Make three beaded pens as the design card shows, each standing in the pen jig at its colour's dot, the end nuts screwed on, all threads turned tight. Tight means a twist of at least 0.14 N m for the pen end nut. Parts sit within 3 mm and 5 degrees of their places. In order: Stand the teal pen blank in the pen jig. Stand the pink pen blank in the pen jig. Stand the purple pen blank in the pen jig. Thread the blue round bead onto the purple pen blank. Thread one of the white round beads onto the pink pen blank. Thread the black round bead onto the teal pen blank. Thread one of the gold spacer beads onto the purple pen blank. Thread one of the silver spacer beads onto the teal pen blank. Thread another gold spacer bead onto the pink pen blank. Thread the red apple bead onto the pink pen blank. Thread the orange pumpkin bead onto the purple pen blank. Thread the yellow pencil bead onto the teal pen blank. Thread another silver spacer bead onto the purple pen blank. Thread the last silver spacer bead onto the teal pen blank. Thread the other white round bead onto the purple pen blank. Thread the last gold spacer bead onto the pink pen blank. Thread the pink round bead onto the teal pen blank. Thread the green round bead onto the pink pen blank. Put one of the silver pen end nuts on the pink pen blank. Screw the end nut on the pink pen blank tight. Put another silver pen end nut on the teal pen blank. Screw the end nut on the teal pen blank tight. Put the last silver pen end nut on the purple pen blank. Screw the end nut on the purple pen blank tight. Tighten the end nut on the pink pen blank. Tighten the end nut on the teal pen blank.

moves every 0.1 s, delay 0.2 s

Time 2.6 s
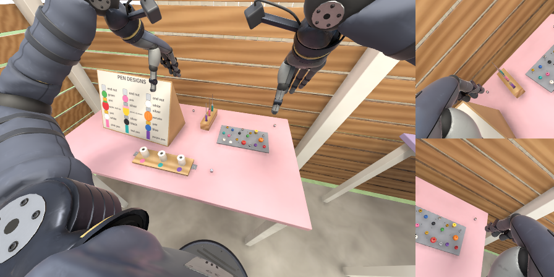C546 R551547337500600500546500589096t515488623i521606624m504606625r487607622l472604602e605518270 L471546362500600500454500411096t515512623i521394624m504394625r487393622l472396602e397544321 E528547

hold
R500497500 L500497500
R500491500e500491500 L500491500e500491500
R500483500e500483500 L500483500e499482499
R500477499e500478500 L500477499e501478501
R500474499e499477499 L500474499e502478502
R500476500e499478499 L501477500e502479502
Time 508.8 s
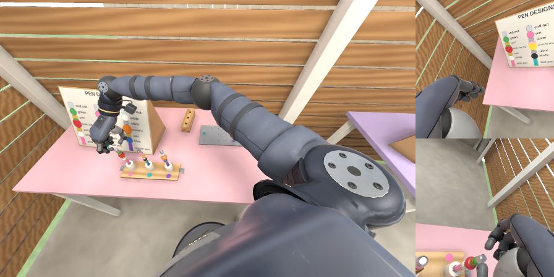C552 R414609331500600500449500414010t517529607i517565608m507543574r490540566l478539560e499556338 L375545267500600500556500417096t515512623i521394624m504394625r487393622l472396602e376543183 E466552

hold
hold
hold
hold
hold
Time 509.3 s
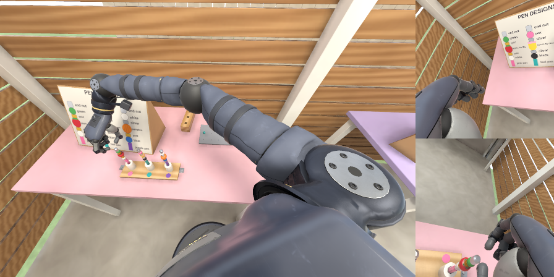C552 R413609330500600499453500412010t517529607i517565608m507543574r490540566l478539560e497556336 L375544267500600500556500417096t515512623i521394624m504394625r487393622l472396602e376543183 E466552

R500507500
R500514500
R500515499
R500511500
R500508500
R500505500
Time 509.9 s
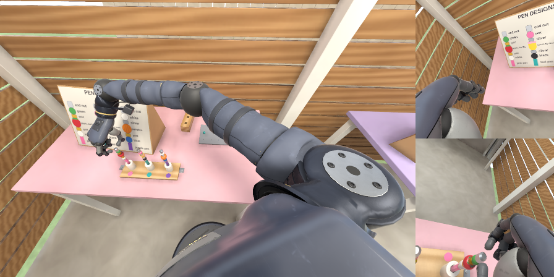C552 R413614330500600499453500412010t517529607i517565608m507543574r490540566l478539560e496559335 L375544267500600500556500417096t515512623i521394624m504394625r487393622l472396602e376543183 E466552

hold
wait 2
R501499499t500504500i501495500
hold
Rt500504500i501495500
R500500500500501500500t500503500i500495500
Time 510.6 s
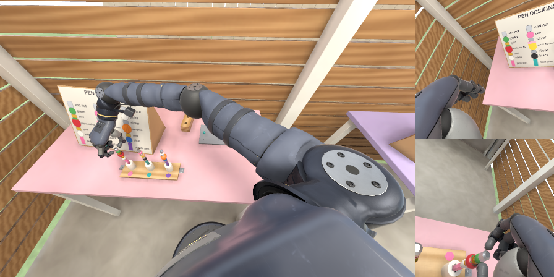C552 R413615330500600499453500412008t517530607i518563608m507543574r490540566l478539560e496560335 L375544267500600500556500417096t515512623i521394624m504394625r487393622l472396602e376543183 E466552

R500500500501508500500i500495500
R500500500501516500500t500498499i500499499
R501500500500525500500t501507495i502491494m500500499r500500498l501500499
R502500500499532501500t503518489i504484488m500500497r500500497l501500497e528491520
R501499500500535501500t504524485i505479485
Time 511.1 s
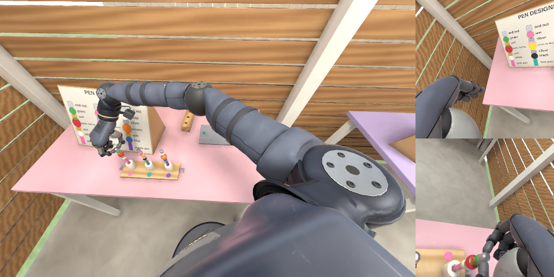C552 R413615330501600500439501421004t517532607i518558608m507543574r490540566l478539560e503559340 L375544267500600500556500417096t515512623i521394624m504394625r487393622l472396602e376543183 E466552

R501499500500534500500m500500497r500500497
R501499500500529500500t505524485i505478485m500500497r500500497l501500497e513476508
R501499500500522500500m500500497
R501500500500512500500t507524484i505477484m500500497r500500497
R500500500t508524483i505477483m500500497r500501497l500500498
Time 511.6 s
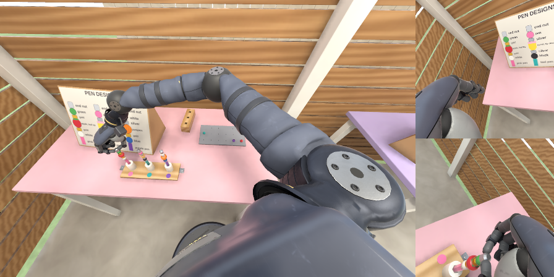C552 R413616330500600500406500466001t514534606i519557608m507543569r490540562l479539556e512549346 L375545267500600500556500417096t515512623i521394624m504394625r487393622l472396602e376543183 E466552

hold
Rt509524483m500500497r500501497l500501498
hold
R500500500500502500500
R500500500500506500500m500501498r500501499l500501499
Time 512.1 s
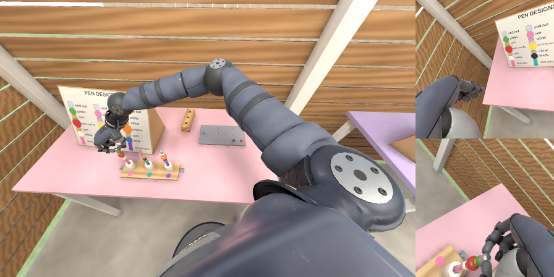C552 R413616330500600500404500472001t513534607i519557608m507543565r490541557l479540552e512548346 L375545267500600500556500417096t515512623i521394624m504394625r487393622l472396602e376543183 E466552

R501500500500512499500
R501500500501518499500
R501501500501522499500t510524482r499501499l500501499
R501501500500520500500
R501500500500516500500e496491497
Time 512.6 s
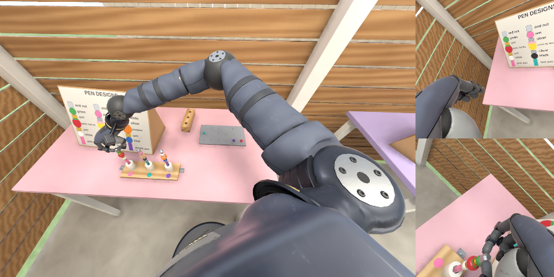C552 R413615330500600500400500496001t513534607i519557608m507544563r490542557l478541551e512541345 L375545267500600500556500417096t515512623i521394624m504394625r487393622l472396602e376543183 E466552

R500500500500509499500
hold
hold
R500500500501501500500
hold
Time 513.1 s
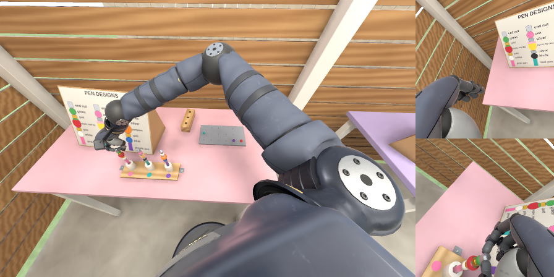C552 R413616330500600499400500510001t514535607i519557608m507544563r490542556l478542551e511539344 L375545267500600500556500417096t515512623i521394624m504394625r487393622l472396602e376543183 E466552

hold
R500500500500506499500
R501500500500512499500
R501500500500519499500
R500500500500523499500
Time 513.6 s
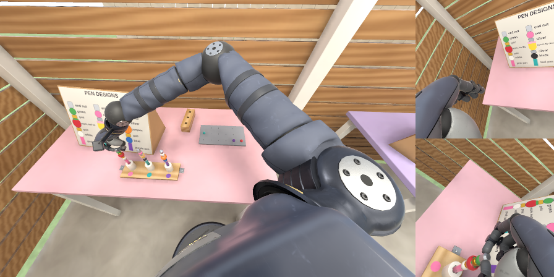C552 R413616330499600500401500515001t514535607i519557608m507544563r490542556l478542551e511538344 L375545267500600500556500417096t515512623i521394624m504394625r487393622l472396602e376543183 E466552

R500500500500521499500
R500500500500516500500
R500500500500509500500
Rt510524482m500501500r500501500
hold
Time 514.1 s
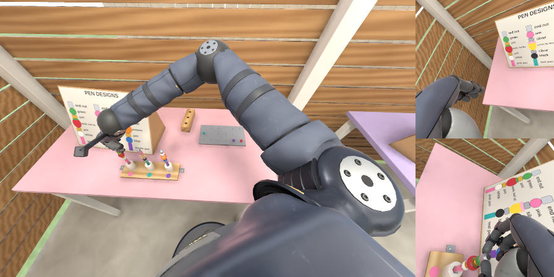C552 R413616330499600499411499546001t515535607i519557608m507544563r490542556l478542551e507537342 L375545267500600500556500417096t515512623i521394624m504394625r487393622l472396602e376543183 E466552

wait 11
Rt510525482i505478483
hold
hold
hold
hold
hold
hold
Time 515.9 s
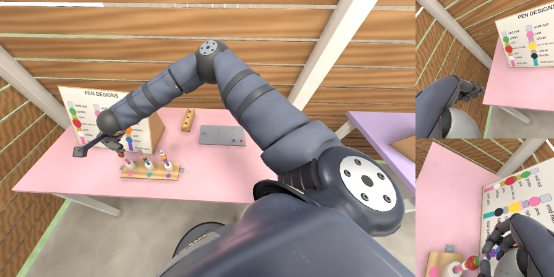C552 R413616330499600499411499547002t515534607i519557608m507545563r490543556l478542551e507537342 L375545267500600500556500417096t515512623i521394624m504394625r487393622l472396602e376543183 E466552

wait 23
Rt509521487i504481487
Rt504509496i501492496
Rt500499500i500501500
Rt499498500i500502500
Rt499497500i500504500
Rt500496500i500504500
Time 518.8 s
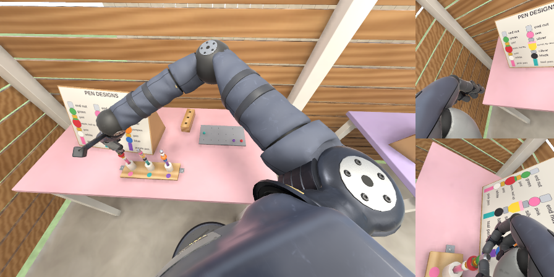C552 R413616330499600499412500547003t516534607i518557609m507545563r490543556l478542551e507537342 L375545267500600500556500417096t515512623i521394624m504394625r487393622l472396602e376543183 E466552

Rt500495500i499505500m500499505r500500503l500499501
Rt501498499i499504499m500499506r500500504l501498505
Rt501500499i499502499m500500506r500499504l500498504
Rt502502500m499500506r500498506l501499506
Rm499499505r500497504
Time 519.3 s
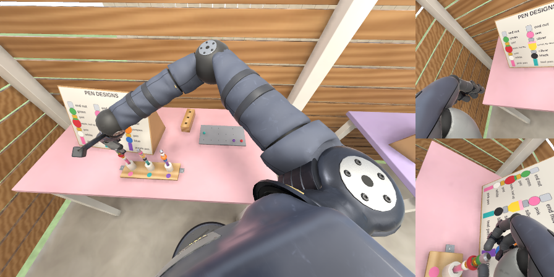C552 R413616330500600499412500547011t516528607i518564608m507544568r490543559l478540553e507537342 L375545267500600500556500417096t515512623i521394624m504394625r487393622l472396602e376543183 E466552

Rt501501500m500499504r500498503l501500504
Rm500500502r500500502l500500502
Rr500500502
Rm500500501
hold
R501494499
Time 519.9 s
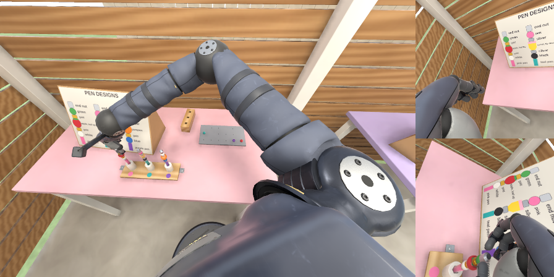C552 R413616330500600499412500547009t518530606i518564608m506544574r490540566l478539559e507537342 L375545267500600500556500417096t515512623i521394624m504394625r487393622l472396602e376543183 E466552

R501486499
R502484500500498499500
R504486500500496500500
R506491500500491500500e510491503
R507495500500487500500
R509498500500484500500
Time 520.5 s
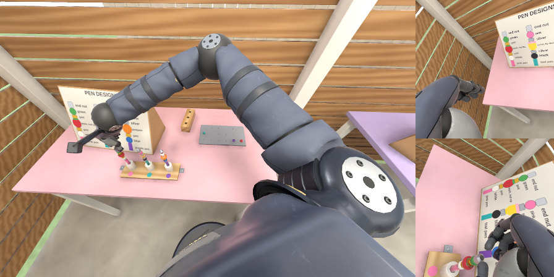C552 R414610330500600500411500545009t518530606i518564608m506543574r490540566l478539559e509534342 L375545267500600500556500417096t515512623i521394624m504394625r487393622l472396602e376543183 E466552

R511499500500482500500
R511500500500481500500
R511500500500482500500
R511500500499482500500
R511500500499482500500
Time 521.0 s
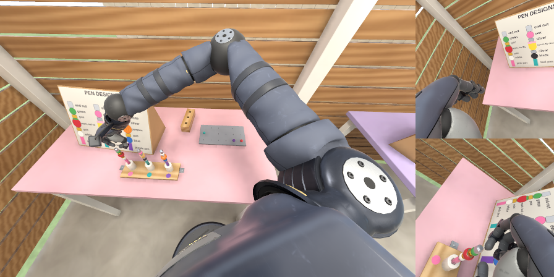C552 R419608330500600500401500513009t518530606i518564608m506543574r490540566l478539559e518534346 L375545267500600500556500417096t515512623i521394624m504394625r487393622l472396602e376543183 E466552

R511501500500481500500e512510506
R512500500500481500500
R512500499500482500500
R511500499500482500500
R511501500500481500500
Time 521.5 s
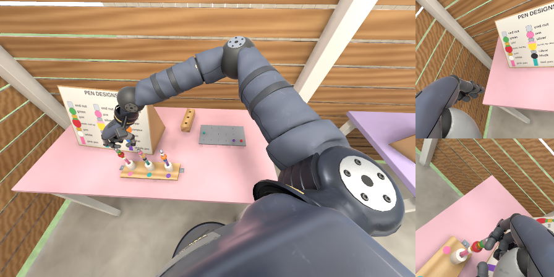C552 R425609330500600500402500483009t518530606i518564608m506543574r490540566l478539559e524538349 L375545267500600500556500417096t515512623i521394624m504394625r487393622l472396602e376543183 E466552

R511500500500481500500
R511500500500482500500
R511500500500482500500
R511501500500482500500e501509500
R510500500500484500500
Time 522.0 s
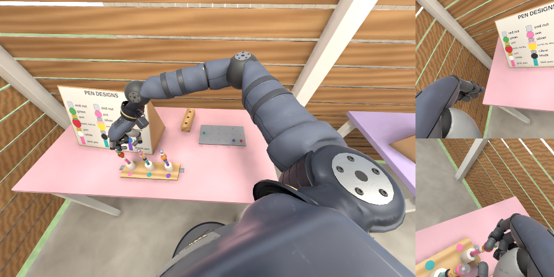C552 R431609330500600500413500451009t518530606i518564608m506543574r490540566l478539559e528547351 L375545267500600500556500417096t515512623i521394624m504394625r487393622l472396602e376543183 E466552

R507499500500488500500
R505500500500492499500
R503500500500496499500
R501500500500498500500
R500500500
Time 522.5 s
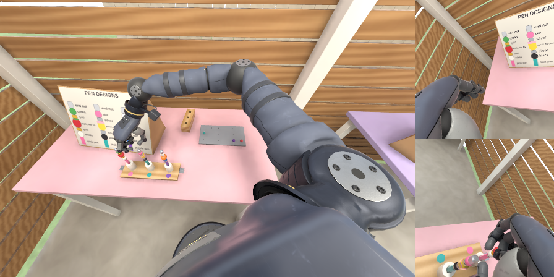C552 R435609330500600500429500430009t518530606i518564608m506543574r490540566l478539559e529551351 L375545267500600500556500417096t515512623i521394624m504394625r487393622l472396602e376543183 E466552

hold
R500501500
R500507499
R500514498
R501515499
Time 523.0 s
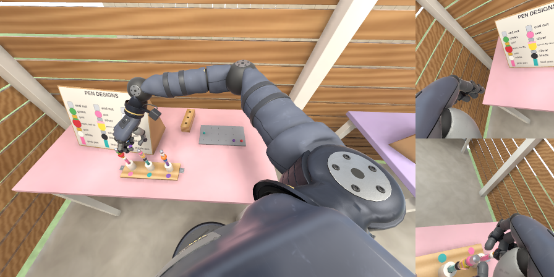C552 R435610330500600500429500429009t518530606i518564608m506543574r490540566l478539559e528552351 L375545267500600500556500417096t515512623i521394624m504394625r487393622l472396602e376543183 E466552

R501512500
R500507500
R500504500
R500502500
hold
